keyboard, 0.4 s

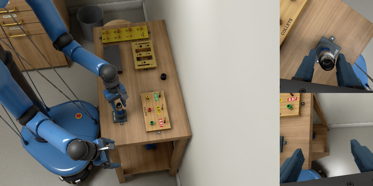R -135 1234 413, 51 84 20, 28 6 -96, 94. L -125 1288 672, 13 96 -23, -86 0 -50, 42. Base. Camera 1398, -2 87 50, 100 2 0

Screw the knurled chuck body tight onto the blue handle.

L> f2 s1 i11 j7 x40
